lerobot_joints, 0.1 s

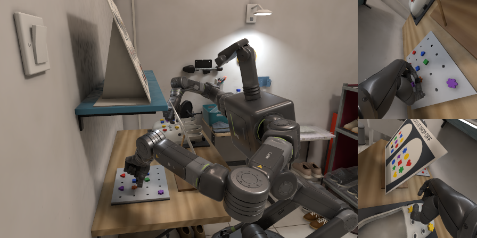R joints 94 94 -58 133 118 -66 -9, 353 -261 126, -4 12 -99, 62 78 7, 14, tips 17 26 107, 17 67 108, 7 43 74, -10 40 66, -22 39 60. L joints 94 46 -74 101 93 -60 -38, 561 114 38, 27 1 -96, -10 99 -2, 6, tips 17 -30 106, 18 -60 108, 7 -43 68, -10 -41 60, -22 -40 55. Torso joints 132. Base. Camera 569 913 514, -19 -94 -29, -98 20 -1
{"right_j1.pos": 94.4, "right_j2.pos": 94.3, "right_j3.pos": -58.3, "right_j4.pos": 133.3, "right_j5.pos": 118.2, "right_j6.pos": -65.7, "right_j7.pos": -9.3, "right_grip.pos": 15, "right_thumb_x.pos": 17.0, "right_thumb_y.pos": 26.2, "right_thumb_z.pos": 106.6, "right_index_x.pos": 17.4, "right_index_y.pos": 67.3, "right_index_z.pos": 107.6, "right_middle_x.pos": 6.6, "right_middle_y.pos": 43.3, "right_middle_z.pos": 74.1, "right_ring_x.pos": -10.2, "right_ring_y.pos": 40.4, "right_ring_z.pos": 66.2, "right_little_x.pos": -21.6, "right_little_y.pos": 39.0, "right_little_z.pos": 59.8, "left_j1.pos": 94.0, "left_j2.pos": 46.2, "left_j3.pos": -73.7, "left_j4.pos": 101.2, "left_j5.pos": 93.2, "left_j6.pos": -60.1, "left_j7.pos": -37.6, "left_grip.pos": 7, "left_thumb_x.pos": 17.4, "left_thumb_y.pos": -30.3, "left_thumb_z.pos": 106.1, "left_index_x.pos": 18.4, "left_index_y.pos": -59.9, "left_index_z.pos": 107.9, "left_middle_x.pos": 6.6, "left_middle_y.pos": -43.5, "left_middle_z.pos": 68.1, "left_ring_x.pos": -9.7, "left_ring_y.pos": -41.0, "left_ring_z.pos": 59.9, "left_little_x.pos": -21.6, "left_little_y.pos": -40.4, "left_little_z.pos": 54.8, "t1.pos": 132.1, "forward.pos": 0.0, "left.pos": 0.0, "turn_left.pos": 0.0}

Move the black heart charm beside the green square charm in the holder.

{"right_j1.pos": 94.4, "right_j2.pos": 94.3, "right_j3.pos": -58.3, "right_j4.pos": 133.3, "right_j5.pos": 118.2, "right_j6.pos": -65.7, "right_j7.pos": -9.3, "right_grip.pos": 15, "right_thumb_x.pos": 17.0, "right_thumb_y.pos": 26.2, "right_thumb_z.pos": 107.2, "right_index_x.pos": 17.4, "right_index_y.pos": 66.8, "right_index_z.pos": 107.5, "right_middle_x.pos": 6.6, "right_middle_y.pos": 43.4, "right_middle_z.pos": 73.6, "right_ring_x.pos": -10.2, "right_ring_y.pos": 40.4, "right_ring_z.pos": 66.4, "right_little_x.pos": -21.1, "right_little_y.pos": 38.9, "right_little_z.pos": 59.3, "left_j1.pos": 92.9, "left_j2.pos": 45.2, "left_j3.pos": -72.2, "left_j4.pos": 100.3, "left_j5.pos": 99.0, "left_j6.pos": -63.0, "left_j7.pos": -48.1, "left_grip.pos": 4, "left_thumb_x.pos": 17.1, "left_thumb_y.pos": -31.4, "left_thumb_z.pos": 106.2, "left_index_x.pos": 18.9, "left_index_y.pos": -56.6, "left_index_z.pos": 106.3, "left_middle_x.pos": 6.6, "left_middle_y.pos": -43.5, "left_middle_z.pos": 68.2, "left_ring_x.pos": -9.8, "left_ring_y.pos": -41.1, "left_ring_z.pos": 59.7, "left_little_x.pos": -20.6, "left_little_y.pos": -40.3, "left_little_z.pos": 54.4, "t1.pos": 132.1, "forward.pos": 0.2, "left.pos": 0.0, "turn_left.pos": 0.0}
